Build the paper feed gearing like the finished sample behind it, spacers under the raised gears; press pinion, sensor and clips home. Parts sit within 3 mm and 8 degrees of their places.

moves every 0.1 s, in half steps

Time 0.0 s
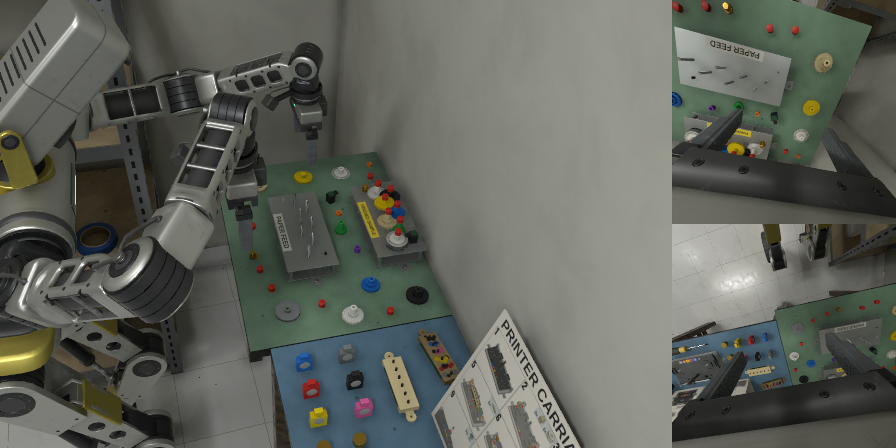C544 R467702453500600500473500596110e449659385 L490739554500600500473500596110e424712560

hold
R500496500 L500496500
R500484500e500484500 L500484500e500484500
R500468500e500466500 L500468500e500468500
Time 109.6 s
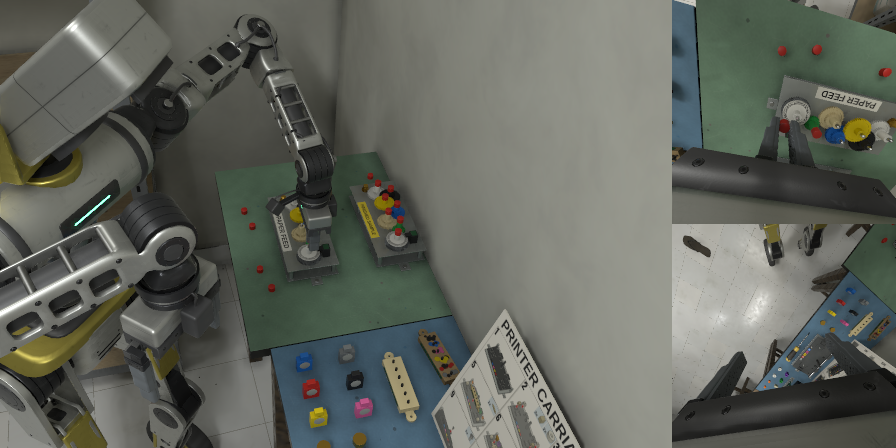C544 R460675367500600500546500589110e401633329 L497759497500600500474500597014e462672552

L491510529
L498504510
hold
hold
hold
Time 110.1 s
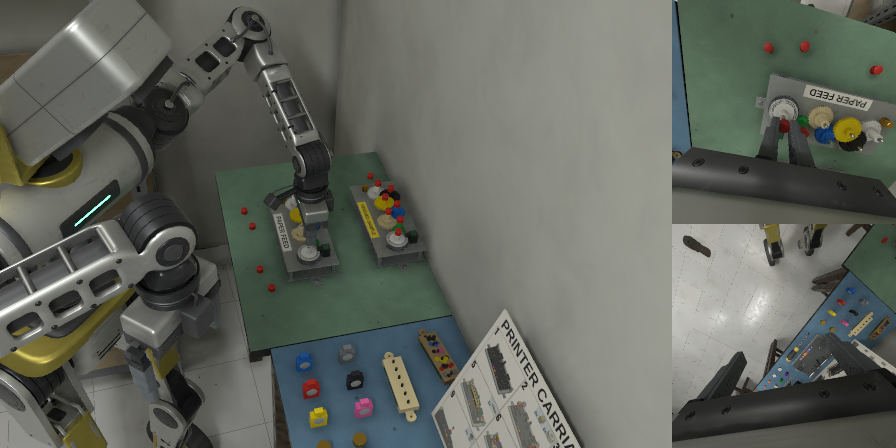C544 R461675367500600500546500589110e401633329 L496760501500600500474500597014e460670553

hold
L501500498
hold
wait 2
L500512500
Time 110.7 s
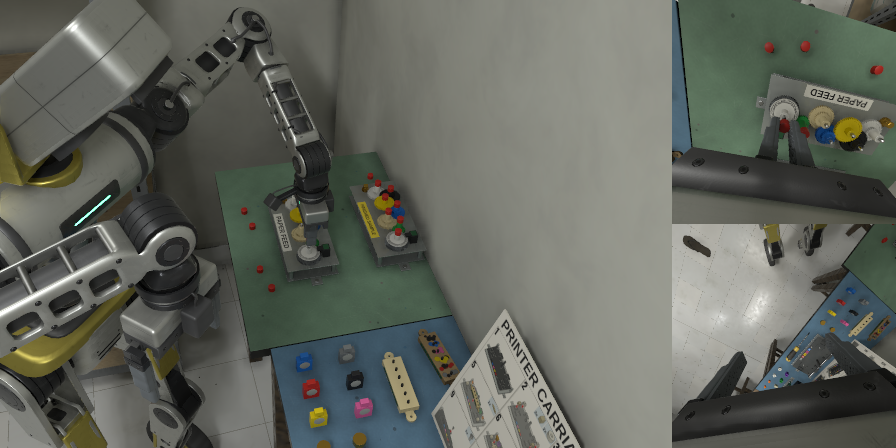C544 R461675367500600500546500589110e401633329 L496760501500600500474500597014e460671553

L500522500
L500524500
L500522500
L500528500
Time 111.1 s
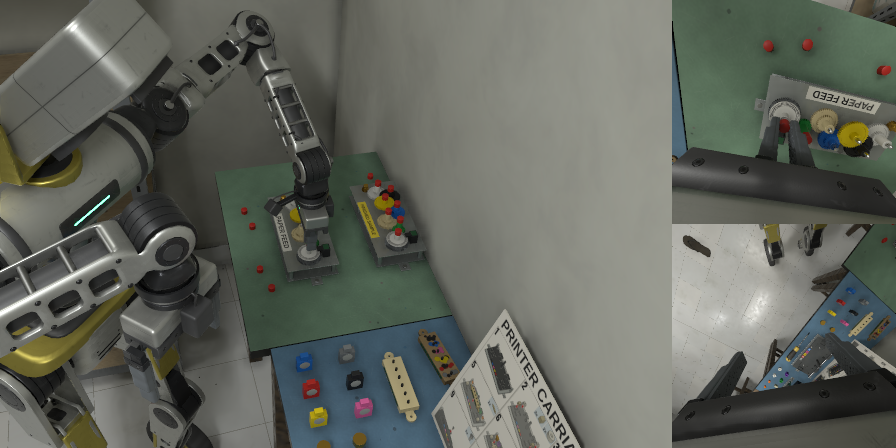C544 R460675367500600500546500589110e401632329 L496764500500600500474500597014e462672552

L500538500
L502514501
L502496501
L502492501
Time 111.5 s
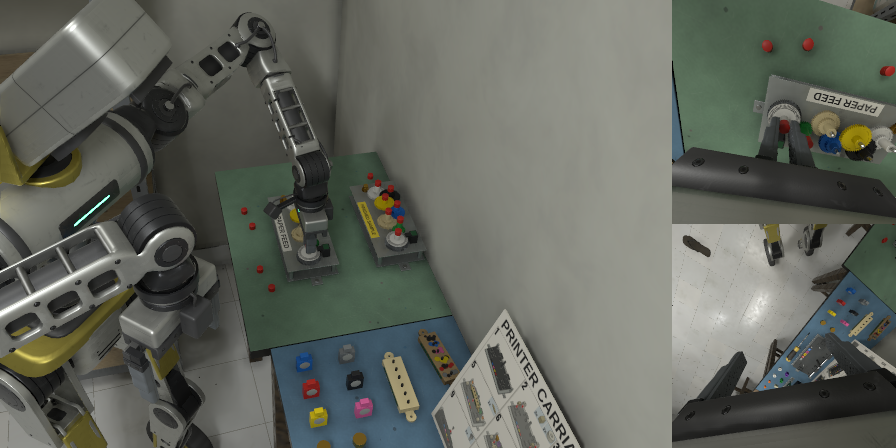C544 R461676367500600500546500589110e401633329 L495766500500600500474500597014e462673552

hold
hold
L502492501500500500500
hold
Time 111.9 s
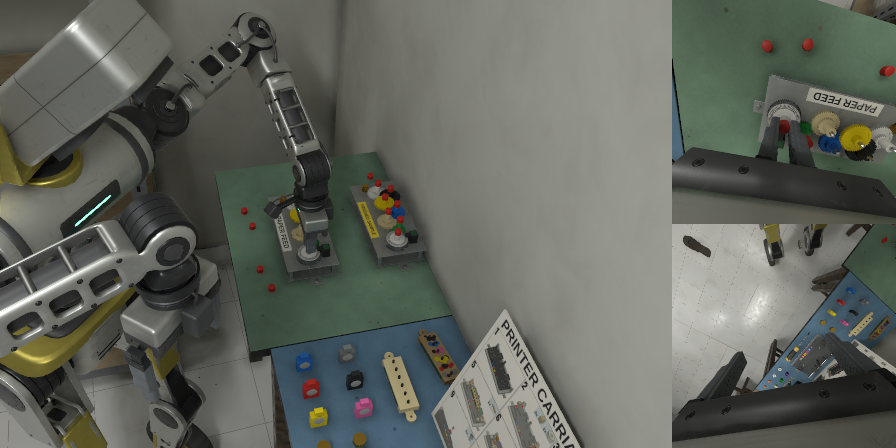C544 R461675367500600500546500589110e401633329 L495766500500600500474500597014e462673552

hold
L500492500500500500510
hold
hold
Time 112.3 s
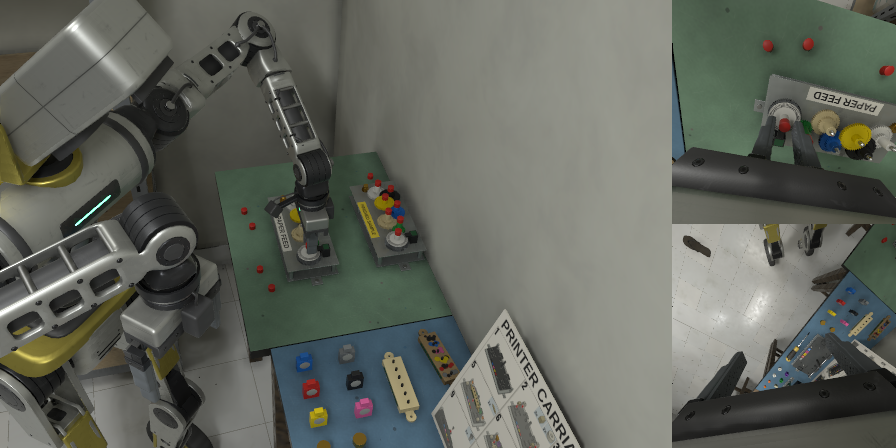C544 R461675367500600500546500589110e401632329 L496765501500600500474500597024e462672552

hold
L500498500
L497474497500502500500
L491452491
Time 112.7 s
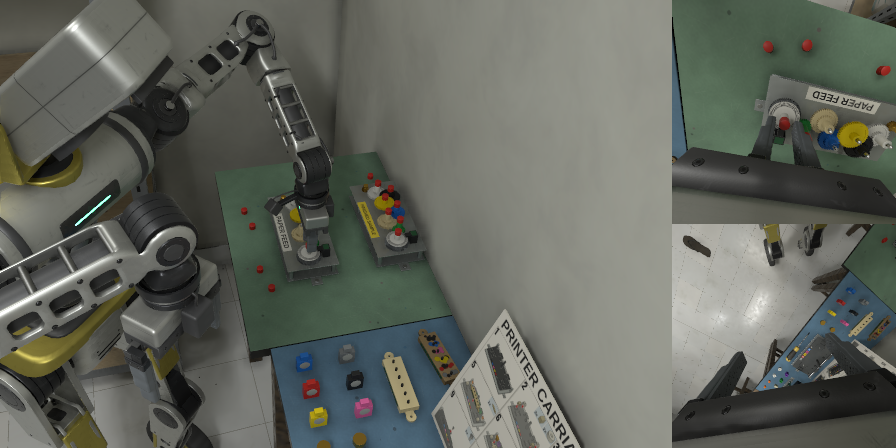C544 R461676367500600500546500589110e401633329 L496762500500600500475500597024e461671553

L467458472501506503500
L444476450499510506500
L435498441499512506500
L434518443499512506500
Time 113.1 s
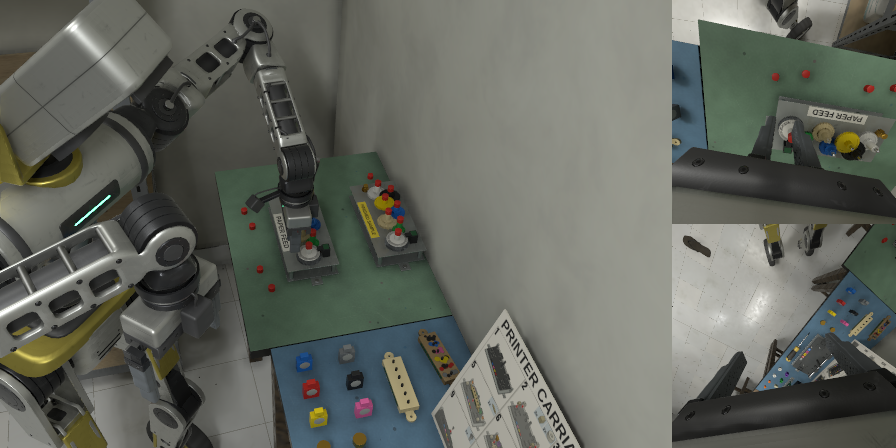C544 R461675367500600500546500589110e401633329 L485756491497600500481500598024e462672552

L447546453498512508500
L462568467498512508500
L480568482497510505500
L492554494498508504500
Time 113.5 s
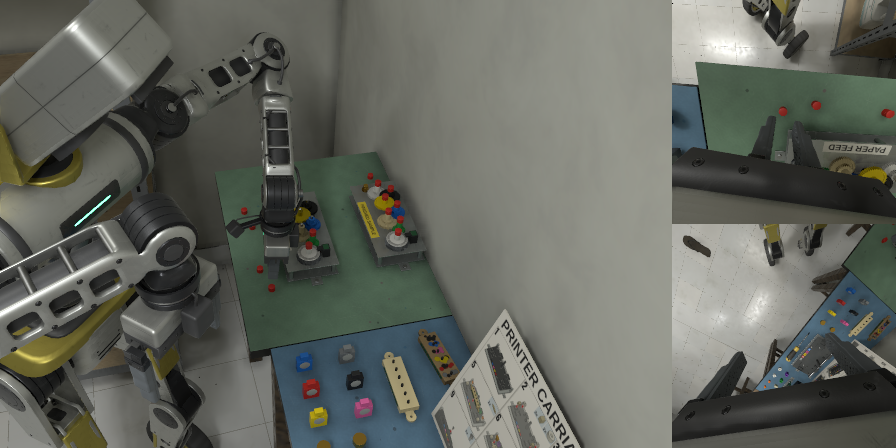C544 R461675367500600500546500589110e401633329 L477769483492600499489500599024e469681547

L496530498
hold
hold
hold
hold
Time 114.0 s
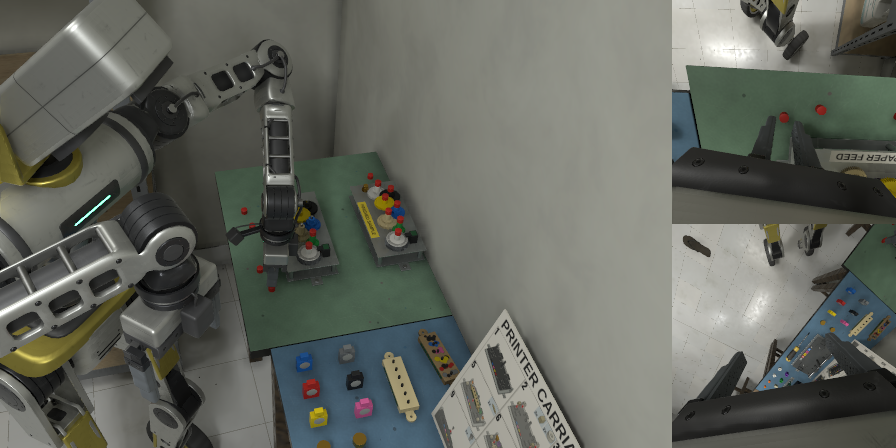C544 R461675367500600500546500589110e401633329 L476773483491600499491500600024e470684546

L501520503
L501540503e512514488
L500538500
L501526498
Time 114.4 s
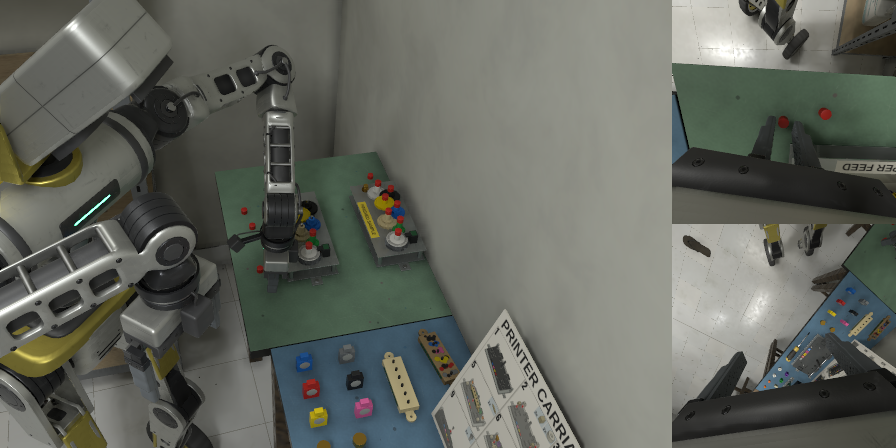C544 R461675367500600500546500589110e401632329 L477779483491600499491500600024e472686545

L498516499
L500508500
L502504501
hold
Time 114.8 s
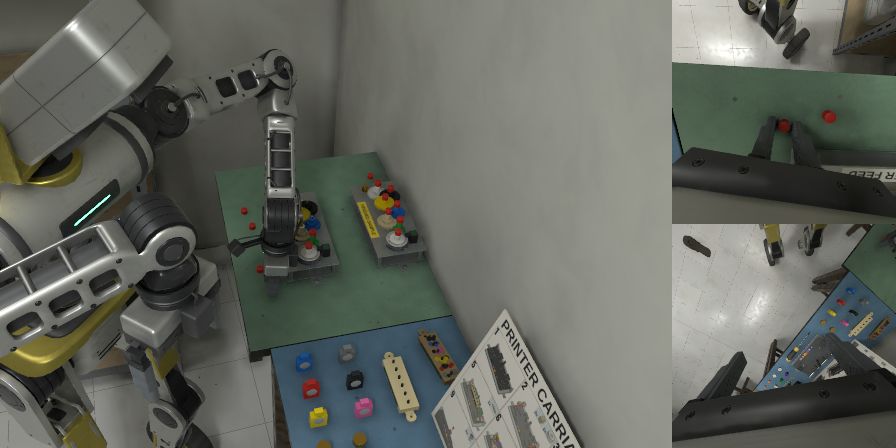C544 R461675367500600500546500589110e401632329 L476781483491600499491500600024e473687544

hold
L500500500500500500476
hold
hold
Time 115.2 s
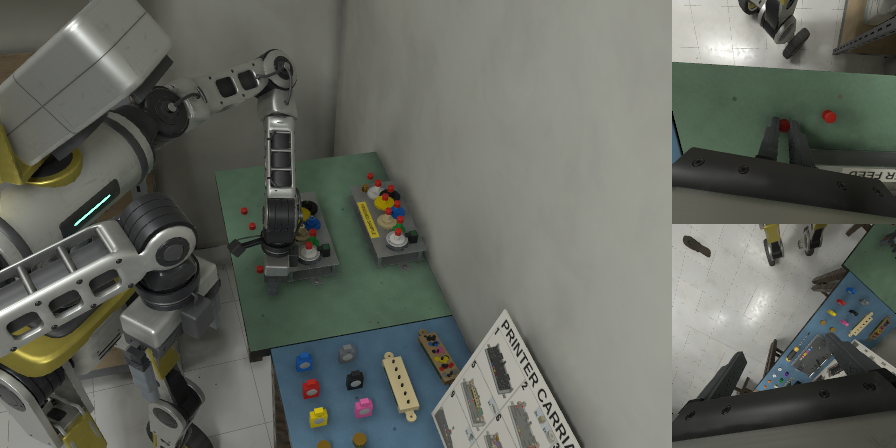C544 R461675367500600500546500589110e401632329 L476781483491600499491500600014e473687544

hold
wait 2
L500466500
L502430505
L509412524
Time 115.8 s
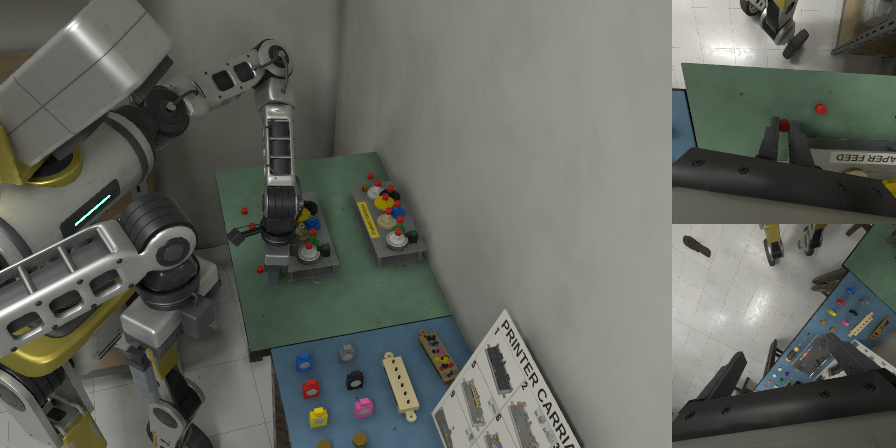C544 R461675367500600500546500589110e401632329 L477771484491600499491500600014e471683546

L518412541
L529430566
L538456586
L543482597
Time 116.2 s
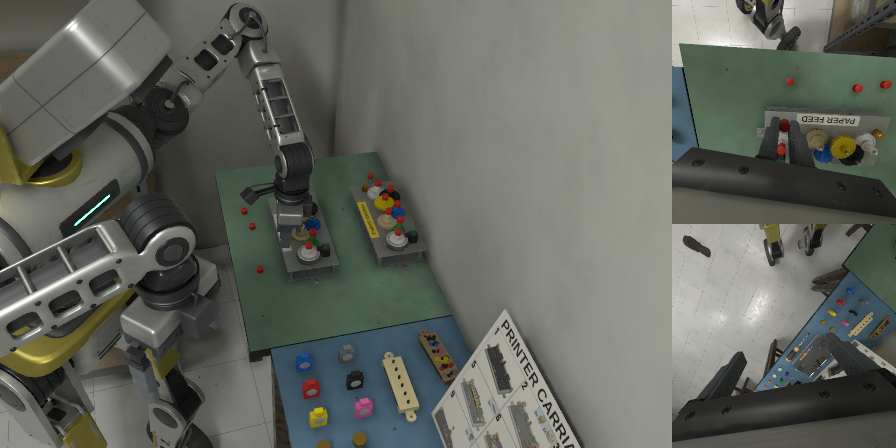C544 R460675367500600500546500589110e401632329 L484758500491600499491500600014e458669554

L543498597
L536508585e472482507
L527512565e482494505
L516508536
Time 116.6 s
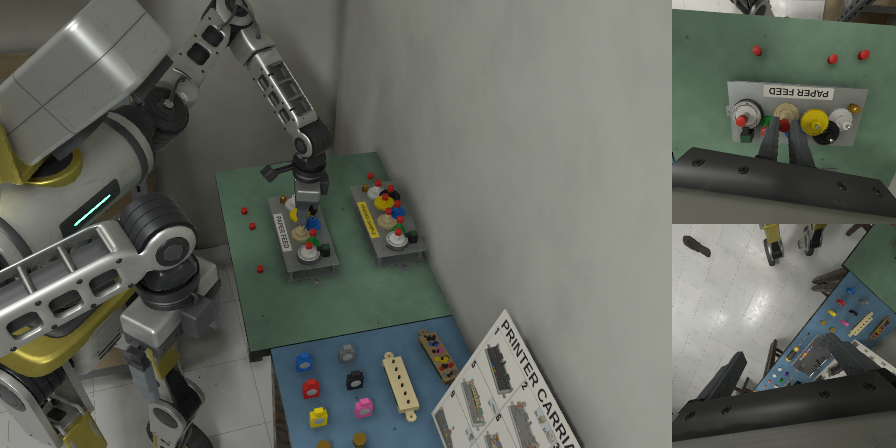C544 R461676367500600500546500589110e401632329 L491760516491600499491500600014e451664556

hold
hold
hold
hold
L501510498
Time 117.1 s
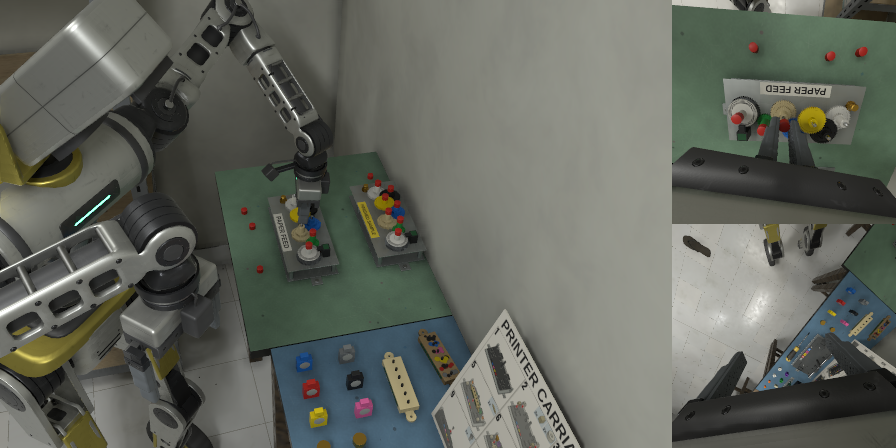C544 R461675367500600500546500589110e401633329 L491760517491600499491500600014e451664556

L501520498
L500522500
L500522500
L500528500
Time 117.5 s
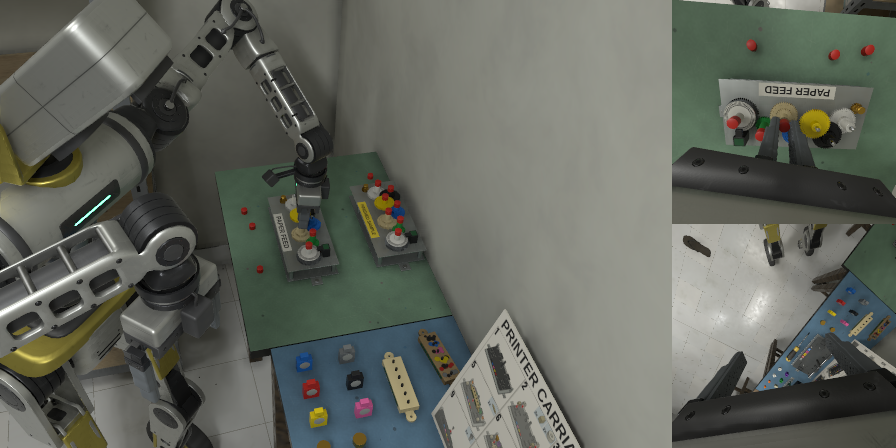C544 R460675367500600500546500589110e401633329 L491764517491600499491500600014e453665555

L500532500
L500514500
L500500500
L500496500
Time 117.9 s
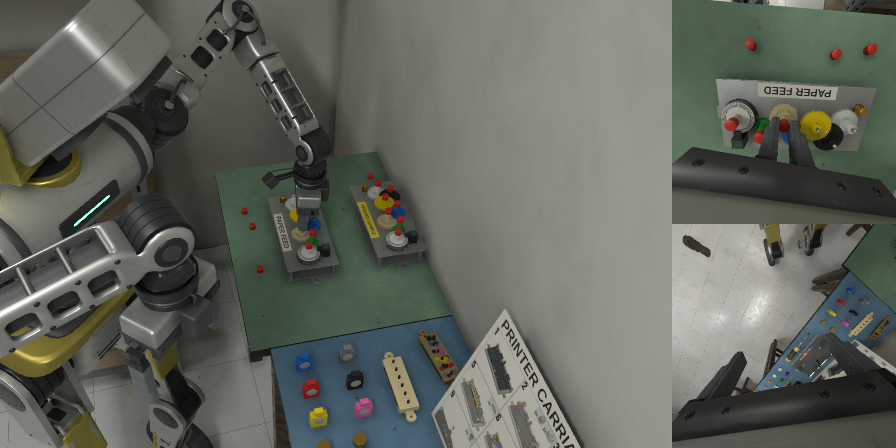C544 R461676367500600500546500589110e401633329 L491765517491600499491500600014e454665555

hold
L500494500
hold
L501494498500500500510
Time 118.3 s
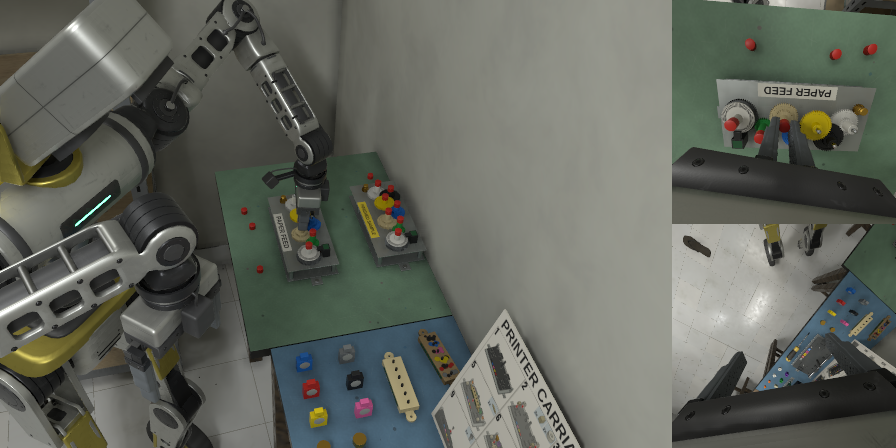C544 R461675367500600500546500589110e401633329 L491765517491600499491500600014e454665555

hold
hold
hold
L500496500
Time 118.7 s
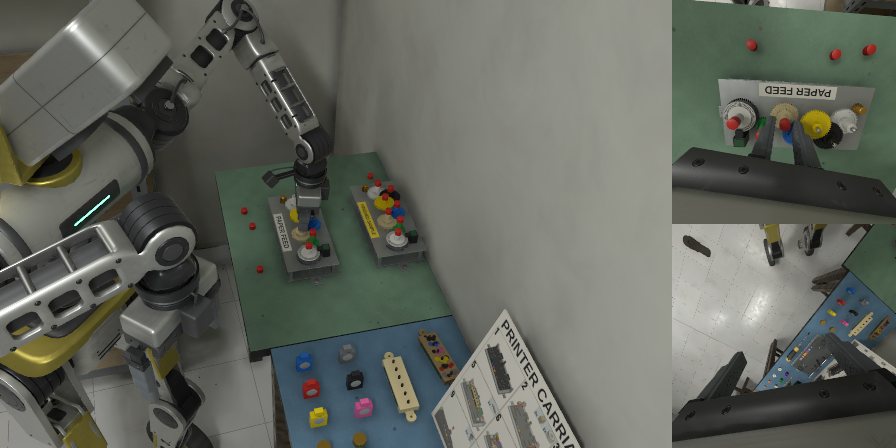C544 R461675367500600500546500589110e401632329 L491764516491600499491500600024e454665555

L498472499
L490448493
L463456470501500503500
L440478444500500504500
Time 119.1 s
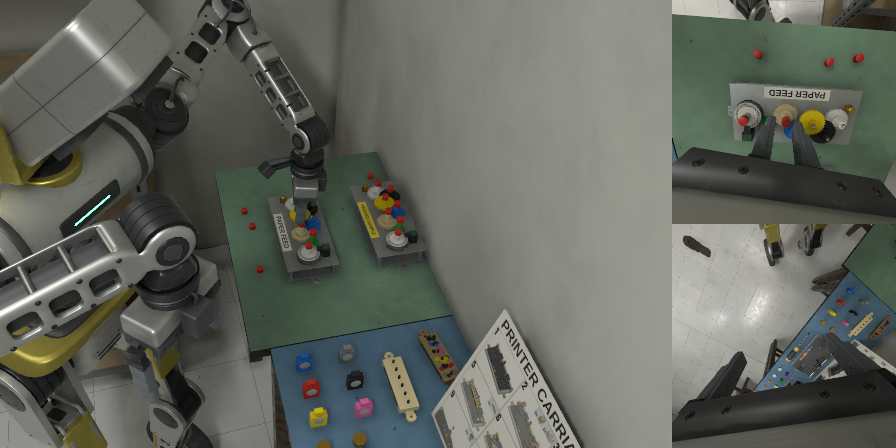C544 R460675367500600500546500589110e401633329 L487756514491600499491500600024e450662556

L428500432499500506500
L427516433499500506500
L437542445499500506500
L454566457
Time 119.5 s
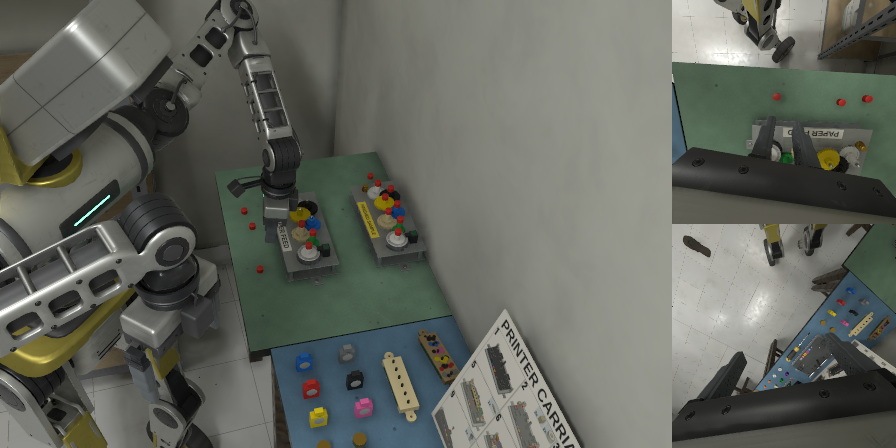C544 R460675367500600500546500589110e401633329 L473760500487599499491500600024e455665555

L472570474498500504500
L487560490498500504500
L495534497
hold
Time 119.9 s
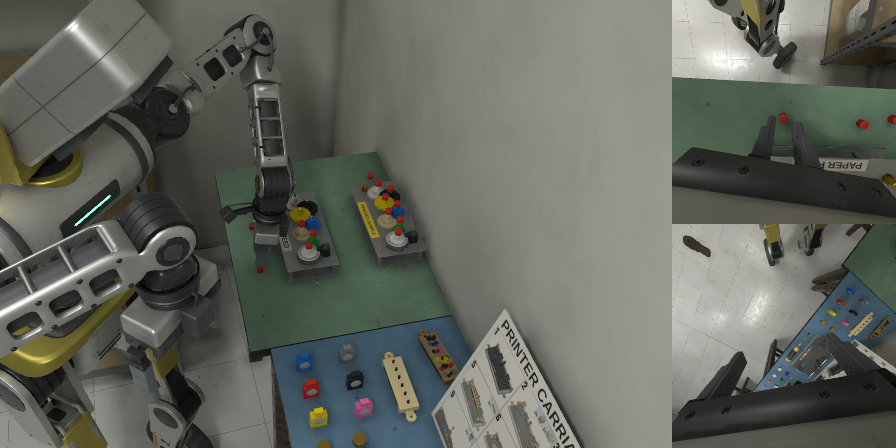C544 R461675367500600500546500589110e401633329 L469772496484599499491500600024e462674552

L500500500
hold
L502504501
L502520501
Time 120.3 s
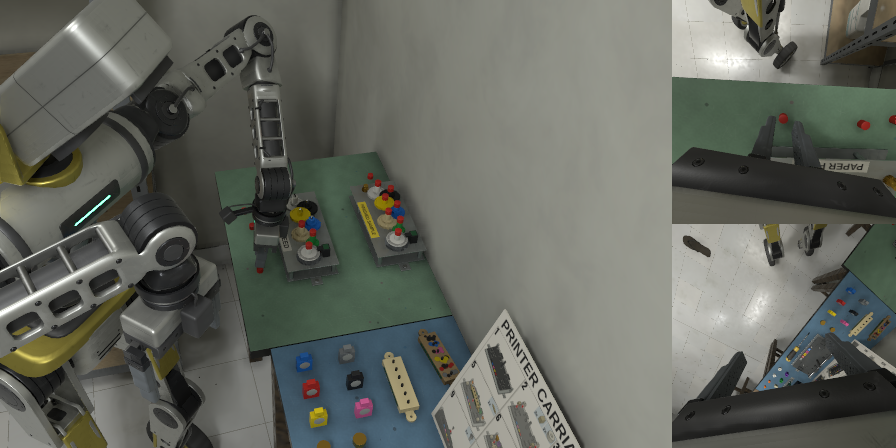C544 R460675367500600500546500589110e401633329 L469773496485599498491500600024e462674552

L500536500
L500536500
L500528500
L500516500
